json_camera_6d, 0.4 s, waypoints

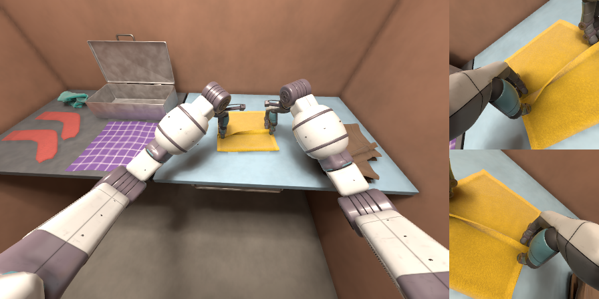R 236 -108 789, 1 78 62, -5 -62 78, 28, tips 21 34 153, 30 82 155, 6 82 155. L -9 -87 775, 0 78 62, 0 62 -78, 28, tips 21 -34 153, 30 -82 154, 6 -82 155. Base. Head 3 49. Camera 1406, 0 -66 -75
{"right": {"position": [0.236, -0.108, 0.789], "rotation": [-0.999, 0.041, -0.031, -0.049, -0.621, 0.782], "gripper": 0.028, "thumb": [0.021, 0.034, 0.153], "index": [0.030, 0.082, 0.155], "middle": [0.006, 0.082, 0.155]}, "left": {"position": [-0.009, -0.087, 0.775], "rotation": [1.000, 0.003, -0.002, -0.003, 0.624, -0.781], "gripper": 0.028, "thumb": [0.021, -0.034, 0.153], "index": [0.030, -0.082, 0.154], "middle": [0.006, -0.082, 0.155]}, "base": [0.000, 0.000, 0.000], "head": [0.048, 0.851]}

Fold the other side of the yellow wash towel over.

{"right": {"position": [0.236, -0.157, 0.830], "rotation": [-0.999, 0.038, -0.028, -0.047, -0.735, 0.676], "gripper": 0.028, "thumb": [0.021, 0.033, 0.153], "index": [0.030, 0.083, 0.155], "middle": [0.006, 0.083, 0.155]}, "left": {"position": [-0.010, -0.148, 0.827], "rotation": [1.000, 0.000, -0.006, -0.005, 0.730, -0.683], "gripper": 0.028, "thumb": [0.021, -0.032, 0.154], "index": [0.030, -0.083, 0.154], "middle": [0.006, -0.083, 0.155]}, "base": [0.000, 0.000, 0.000], "head": [0.048, 0.851]}
